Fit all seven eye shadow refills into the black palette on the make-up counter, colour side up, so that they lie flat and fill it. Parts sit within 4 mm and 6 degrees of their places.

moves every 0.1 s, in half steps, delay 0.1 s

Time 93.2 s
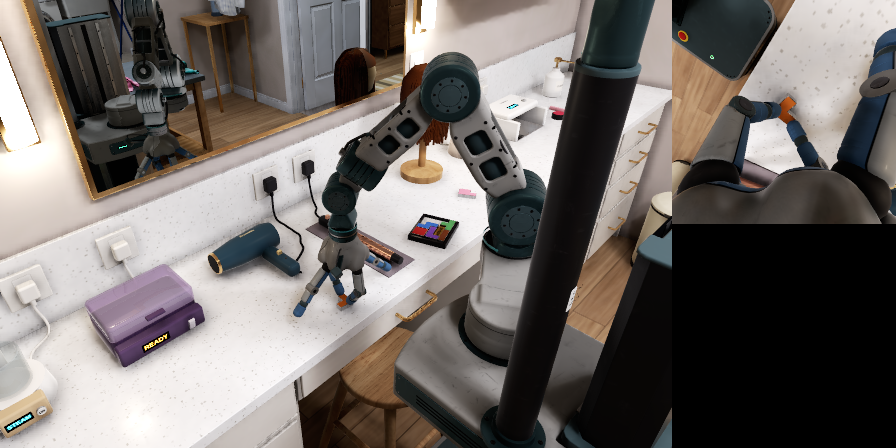C534 R499689463500600500440500580018t500482657i624500638m500519657r376500638e546570455

Rt500508497i493500506m500488495r507500506
Rr507500505
Ri493500505r507500505
Ri493500505r507500505
Ri493500505r507500505
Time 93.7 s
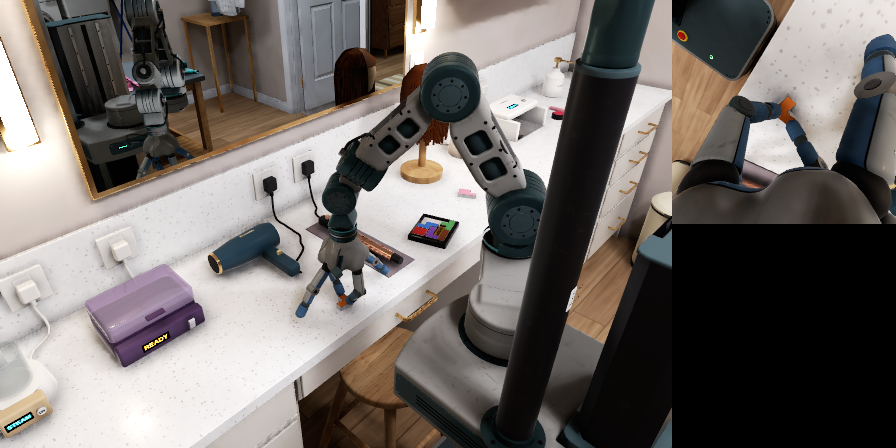C534 R499689463500600500440500580016t500482657i617500643m500517657r384500645e546570455

Ri493500505r507500505
R500496500i493500505r507500505
R500486500i493500504r507500504
R506468501500498500500i493500504r507500504
R514450502500494500500i492500504
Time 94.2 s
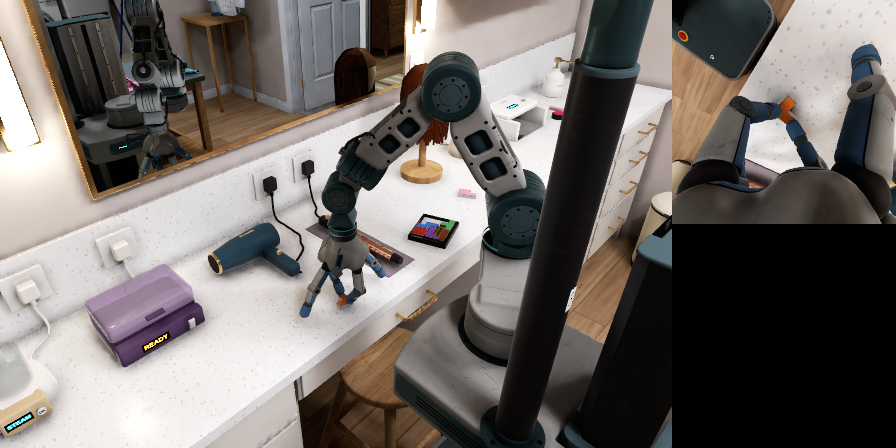C534 R499688463500600500440500580016t500483657i607500651m500517657r394500652e547569455

R534446507500486500500r505500502
R561452516500474500500i494500503m500488494r504500502
R583462531500462500500
R589470547500452500500
R585478558501446498500
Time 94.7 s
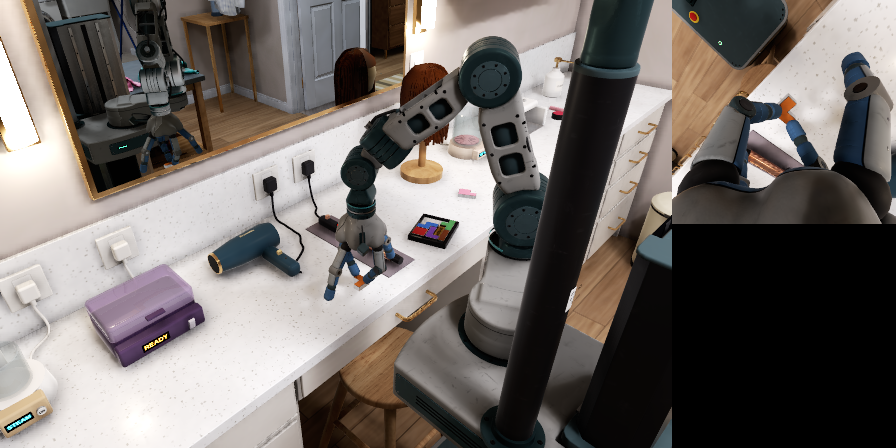C534 R511676467499600500426499567016t500483657i599500655m500518657r401500655e564563453

R580484565501442498500
R578490570501440498500
R573494572501438498500
R568498573501436498500
R565500575501434498500
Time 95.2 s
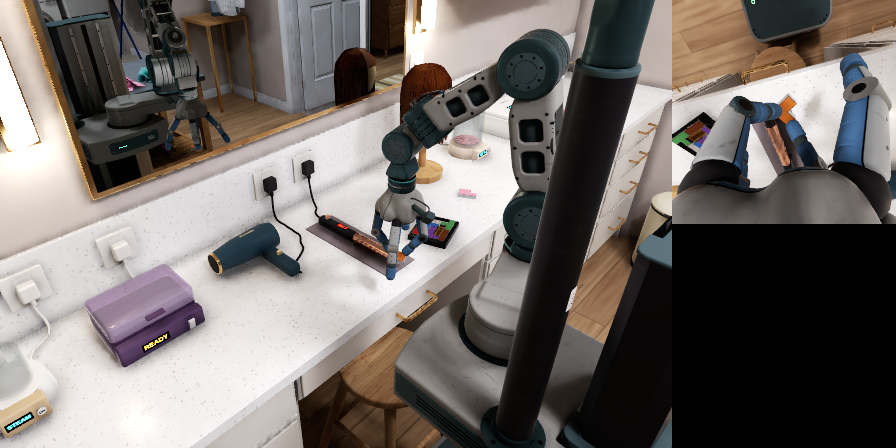C534 R532672484499600500402500520016t500483657i598500655m500518657r402500656e579561453

R564502577501434498500
R563504579501436498500
R560506582502436501500
R556510585502436501500e513520539
R553514587503438499500
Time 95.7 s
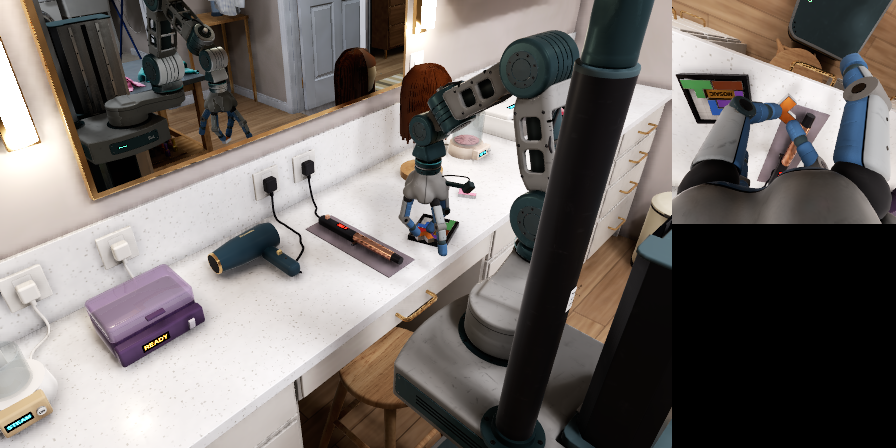C534 R549672505500600499407499462016t500483657i598500655m500518657r402500656e583563459

R549518590503440499500
R542522591503444499500
R534526590502450501500
R525526581502460501500
R514526570503472499500
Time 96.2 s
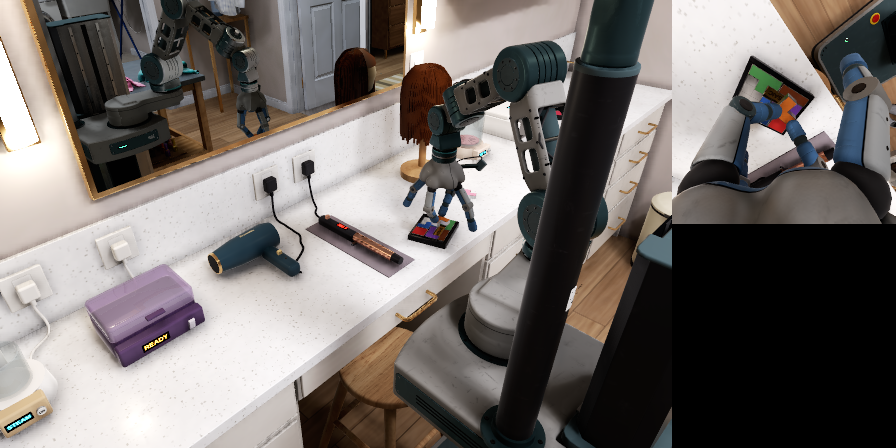C534 R562678528500600499439499421016t500483657i598500655m500518657r402500656e584570474

R505522553503480499500
R500516533503488499500
R499508517
R499502506502498501500
hold
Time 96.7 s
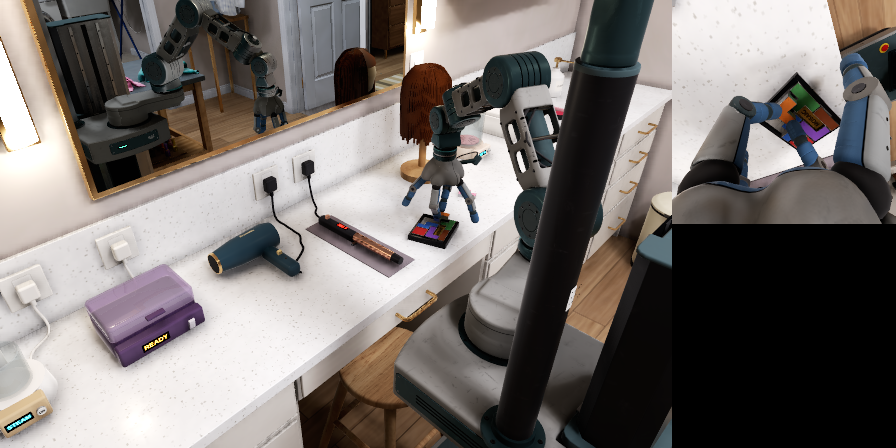C534 R564683540500600500453500412016t500483657i598500655m500518657r402500656e583577484

hold
R498500499
hold
hold
hold
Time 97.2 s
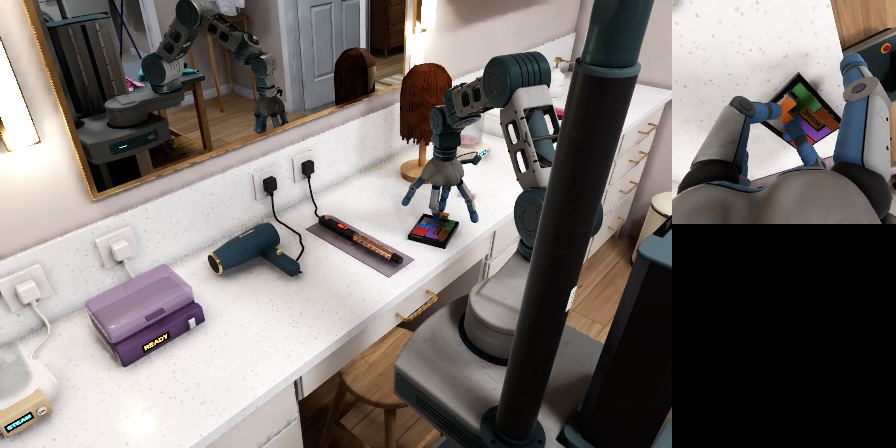C534 R564683541500600500453500412016t500483657i598500655m500518657r402500656e583577484

R498504499
R498508499500498500500
R498510499
R500510500
R499508497
R500504496
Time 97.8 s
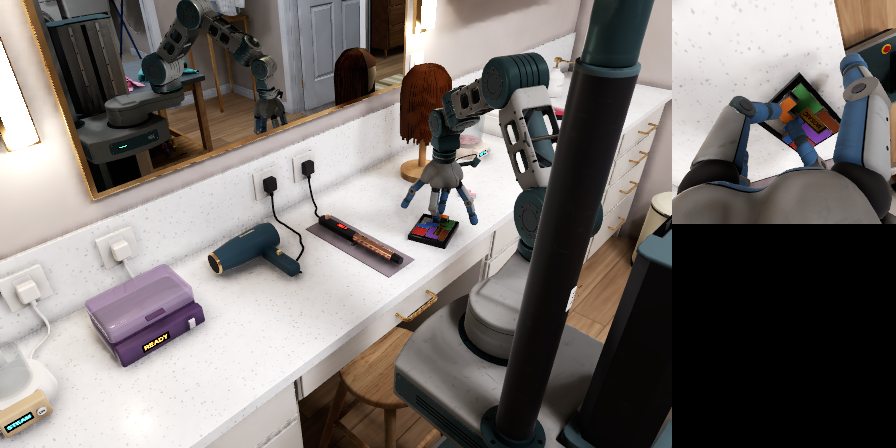C534 R564685541500600500454500411016t500483657i598500655m500518657r402500656e582577485

R500504496
R501506498
hold
R503502499r501500500
Rt500504498i507500497m500493496r494500497
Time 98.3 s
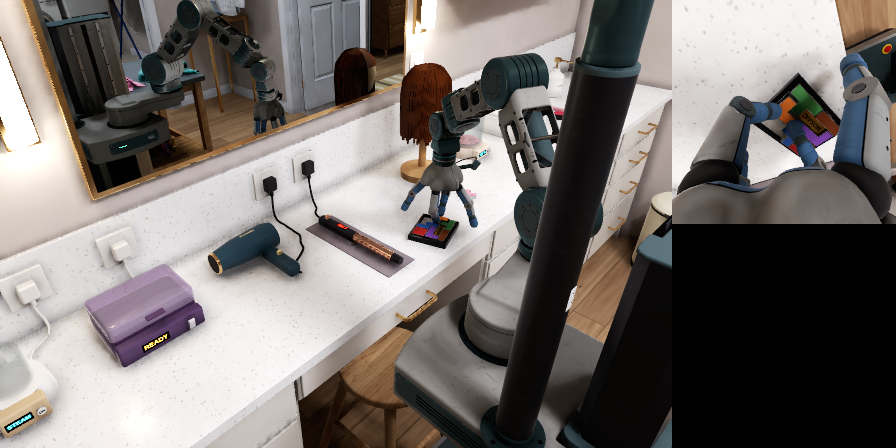C534 R564686540500600500454500411016t500483657i598500655m500518657r402500656e582578485

Rt500497500i518500490m500501499r485500491
Rt500493501i521500487m500506500r480500487
Rt500493501i517500489m500507501r482500487
Ri511500491r487500490
Ri508500493
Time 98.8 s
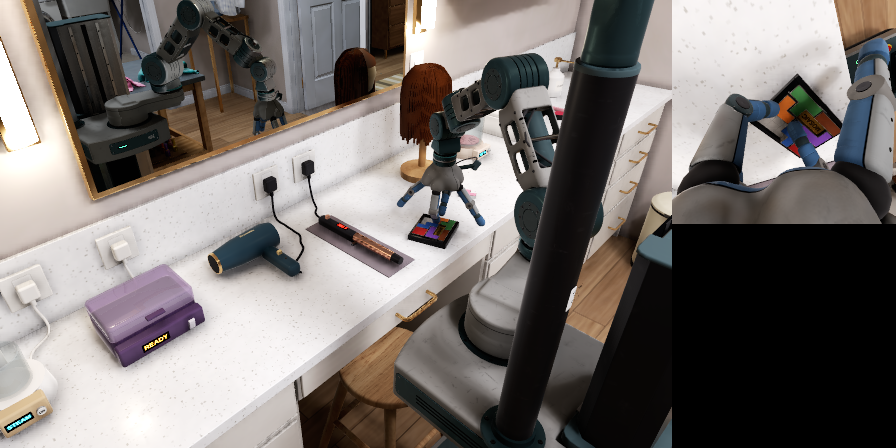C534 R564686540500600500454500411025t500477657i617500645m500521657r385500645e582578485

Rr496500497
Rr497500498
Ri501500499
hold
hold
R500490500
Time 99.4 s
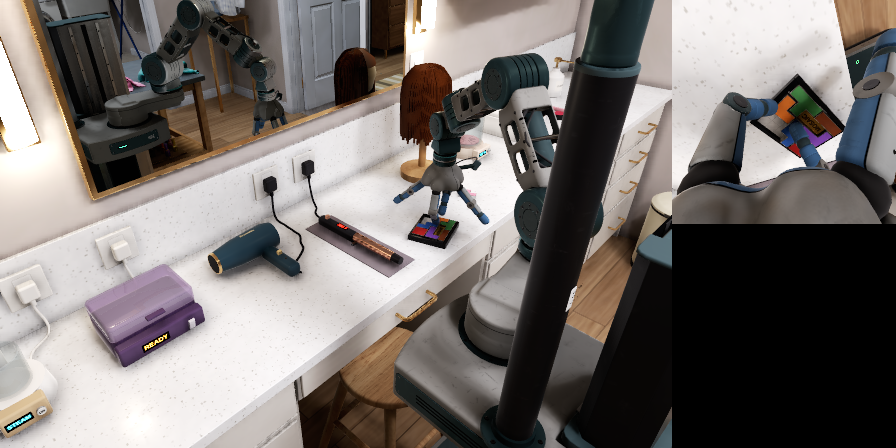C534 R564686540500600500454500411029t500475658i624500638m500524658r376500638e582578485

R502480501t500501500m500499500
R514476504500506500500
R528482511498516499500
R545488527498530499500
R554494542500544500500
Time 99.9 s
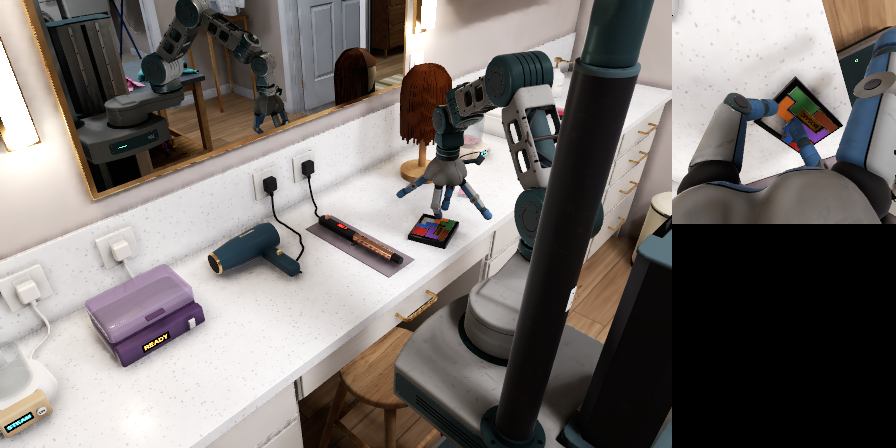C534 R567682541500600500449500414028t500476658i624500638m500523658r376500638e584576484

R556496556500558500500e523522528
R554498564500568500500e520532538
R550500569500572500500
R546502569501574498500
R542502572501574498500
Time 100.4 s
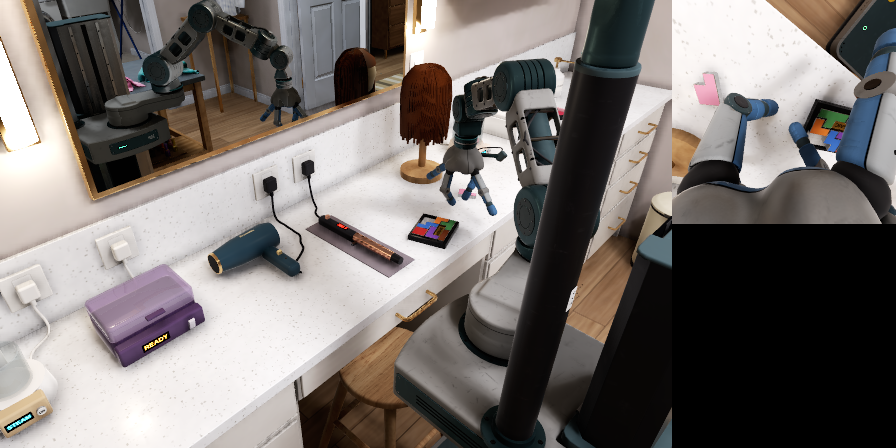C534 R581681555500600500412499452028t500476658i624500638m500523658r376500638e589583492

R539502575501574498500
R533504577500568500500
R526506573502560501500
R519506566503546499500
R510504555503532499500
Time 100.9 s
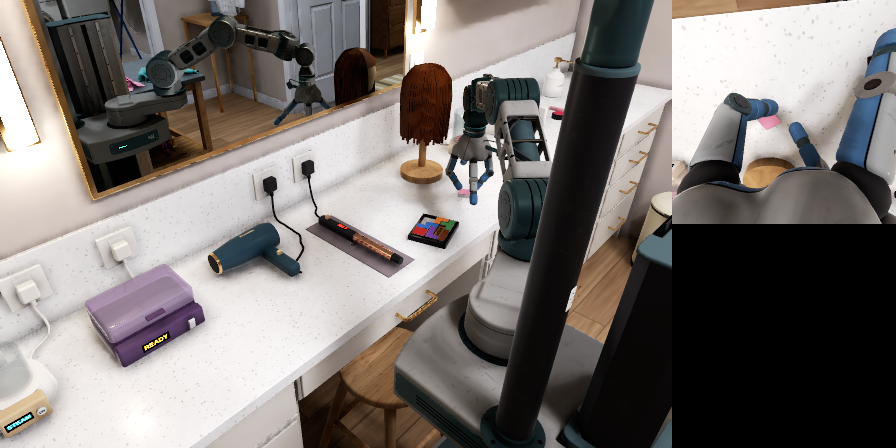C534 R590682575500600499401500514028t500476658i624500638m500523658r376500638e589596506

R503504541503520499500
R501502527501512498500
hold
R498500504
hold
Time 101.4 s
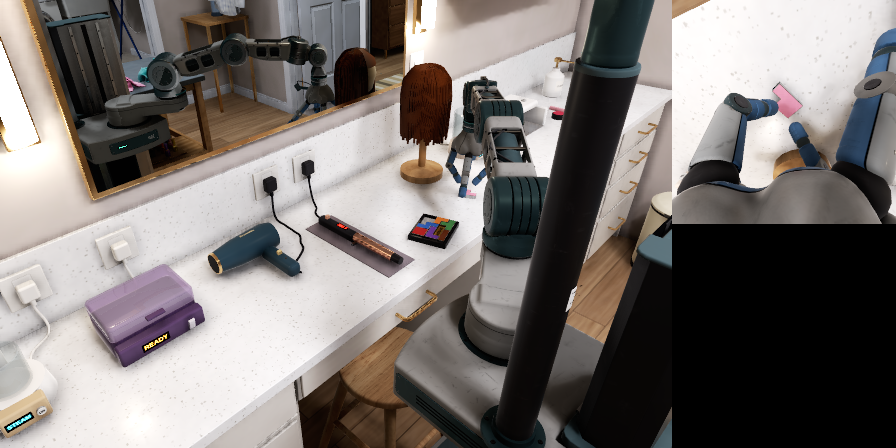C534 R592683584500600499405501532028t500476658i624500638m500523658r376500638e586609513

hold
hold
R499506502
R498514504
R498524504500498500500
R498530504t500505500m500495500
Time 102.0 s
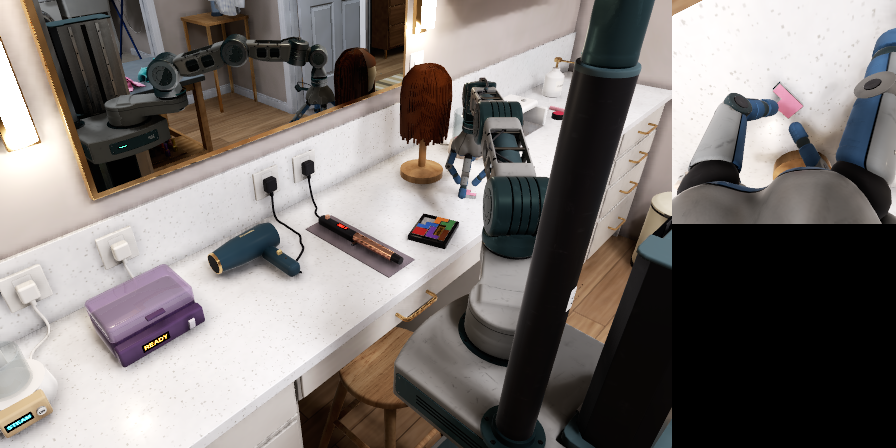C534 R592684584501600500405501532028t500476658i624500638m500523658r376500638e586610513

R499526502
R500518500t500506500m500494500
Rt500502499m500496499
Rt500506497i497500503m500492496r502500502
Rt500508496i493500506m500487494r506500505
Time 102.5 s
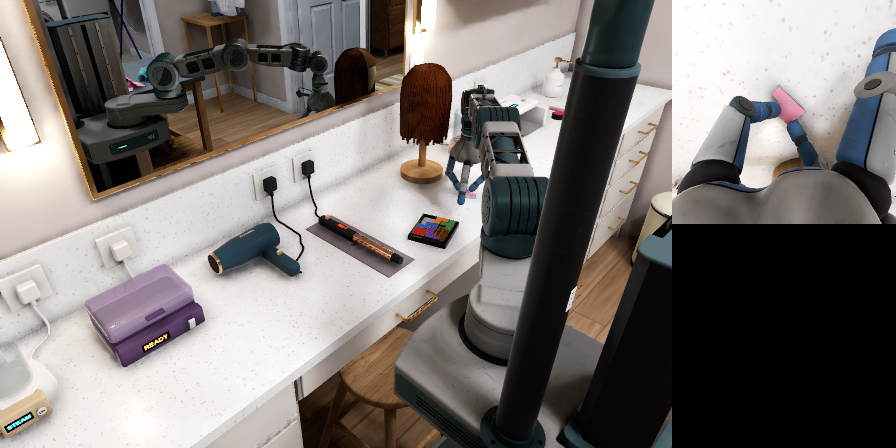C534 R591689585501600500405501531018t500482658i624500638m500518658r376500638e586613514

Rt500508496m500488494r507500506
Ri493500506r507500506
Ri493500505r507500505
Ri493500505r507500505
Ri493500505r507500505
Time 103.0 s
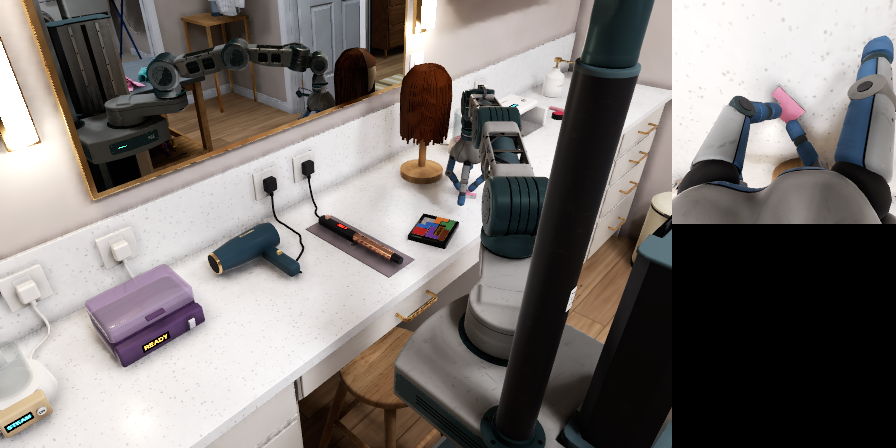C534 R591689585500600500405500531016t500483657i616500645m500517657r384500645e586613514

Ri493500505r507500505
R500498500i493500505r507500505
R500488500
R499472497500502500500i499500501
R493456490500506500500i503500498r501500500
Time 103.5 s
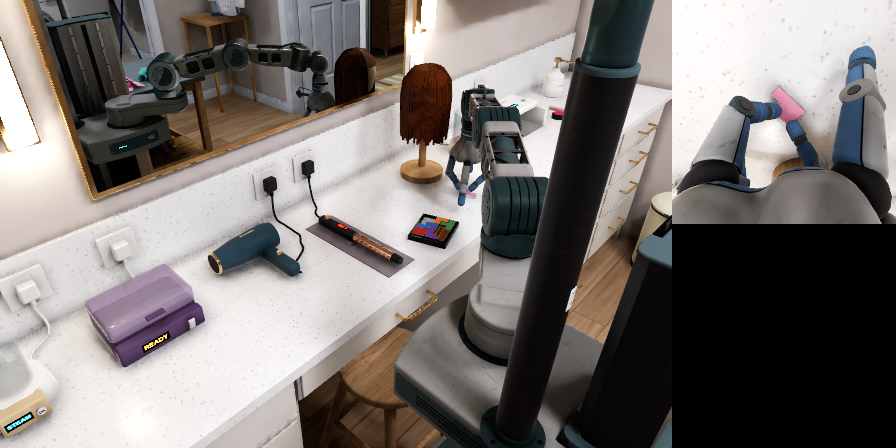C534 R591688585500600500405500531016t500483657i606500652m500517657r394500652e586613514

R483458479500516500500r499500499
R470472464500532500500e499430469
R461486450500550500500r503500501e498426462
R457494441499566502500
R455496440499574502500r505500502
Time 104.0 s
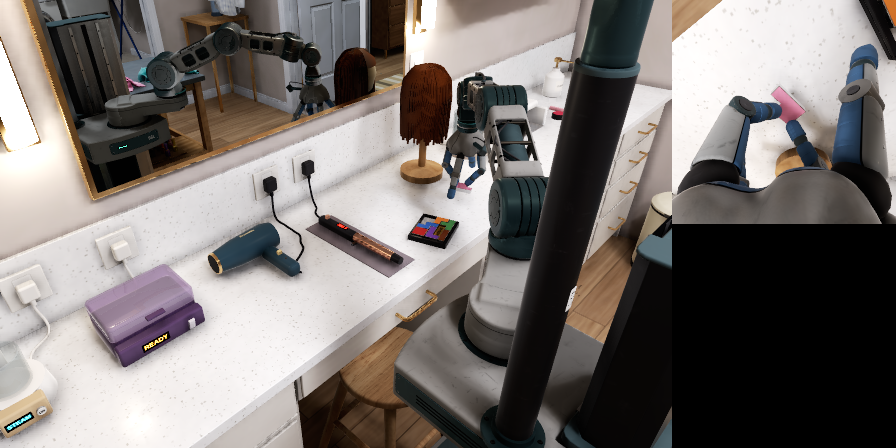C534 R586680578501600500414500552016t500483657i608500651m500517657r395500652e585598508

R455500440499578502500r505500503
R458500442500580500500
R458502443497582501500
R457502445497582501500
R457504445499580502500
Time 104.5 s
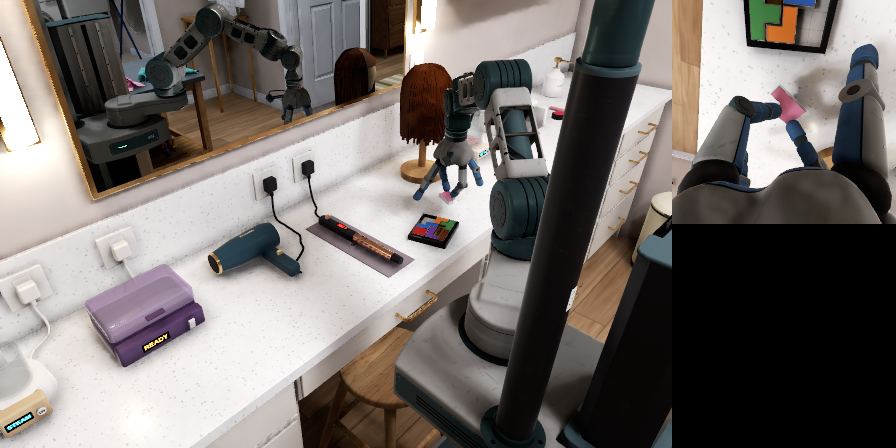C534 R574680563500600501469500595016t500483657i609500651m500517657r401500656e580583498

R459504444500576500500
R459506444498568499500
R461506450497556501500
R466506458499542502500
R475506467500530500500e494492484
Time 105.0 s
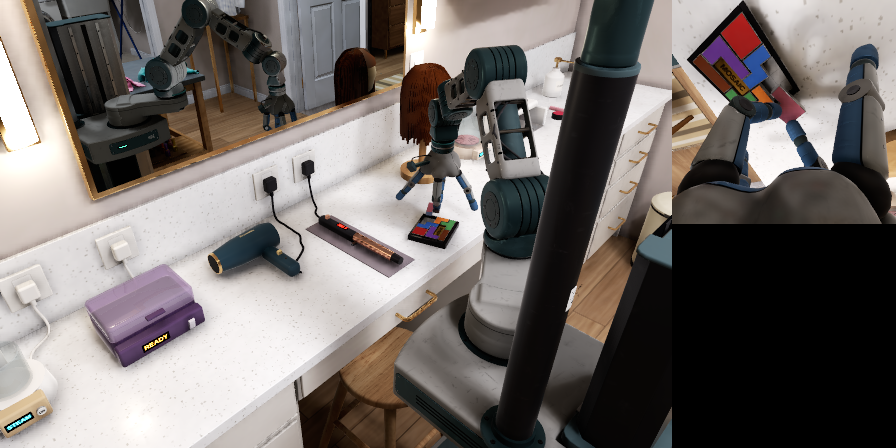C534 R563682548500600500533500594016t500483657i609500651m500517657r402500656e574574490

R484504477500518500500e499496488
R492502488499508502500
R495500496
hold
R500500500500500500500
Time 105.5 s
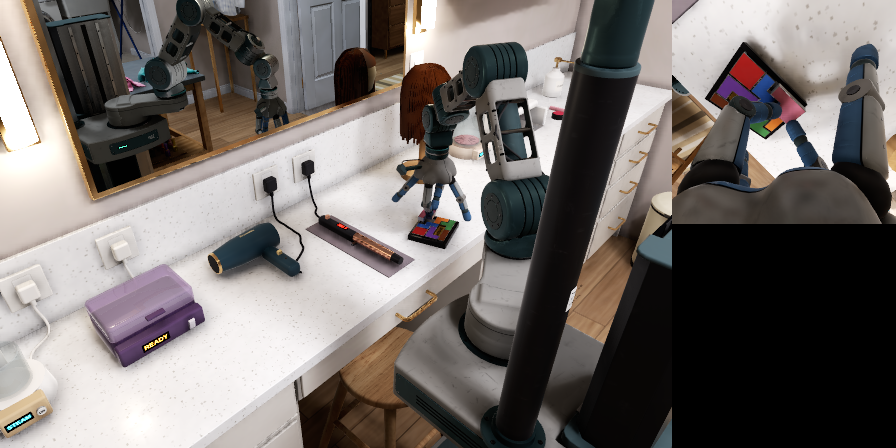C534 R559683543500600500547500588016t500483657i609500651m500517657r402500656e573573488

hold
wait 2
R503500499
R504502495
R503504497
R501506498
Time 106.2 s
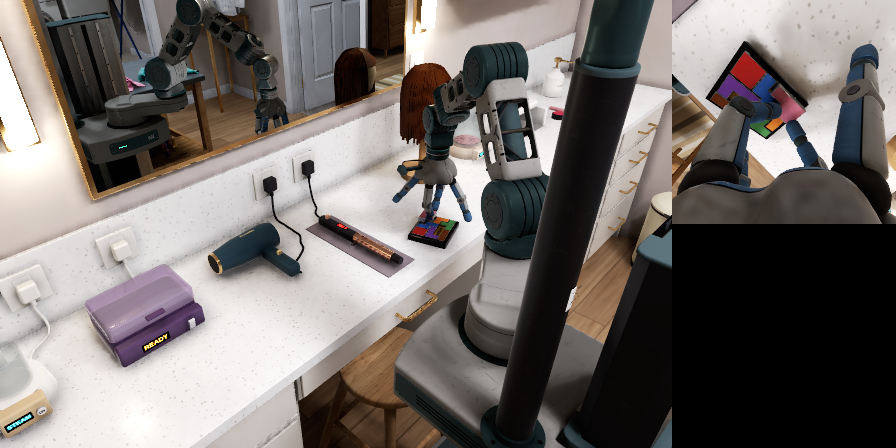C534 R560683542500600500547500588016t500483657i609500651m500517657r402500656e573573488

R500508500
R500510500
R501508498
R502504495500498500500
R502504495
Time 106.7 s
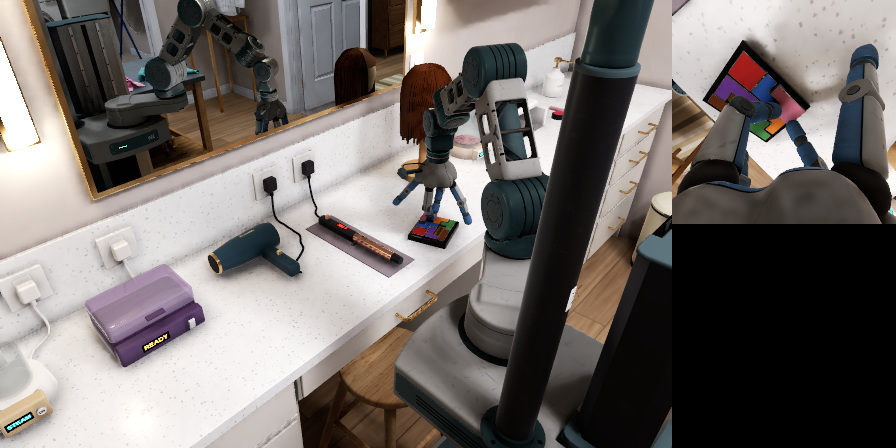C534 R560685542500600500547500588016t500483657i609500651m500517657r402500656e573574488

R501504498
R499504502
Rt500508497i501500499r499500499
R499502502t500504498i505500497m500492496r493500496
Rt500498500i506500496m500500499r482500489
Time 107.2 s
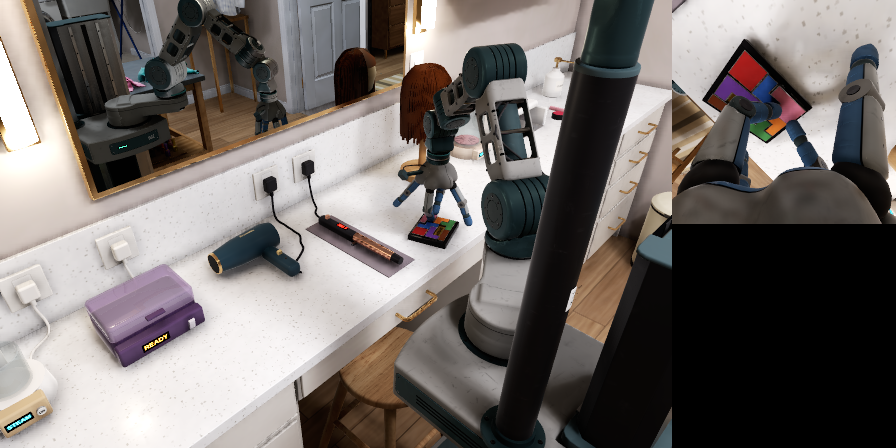C534 R560686542500600500547500588016t500483657i609500650m500517657r401500656e573574489

R500500500t500494500i512500490m500506500r482500488
Rt500493501m500508501r486500490
Ri509500492r490500492
Rr492500493
Ri503500497m500501500r494500495
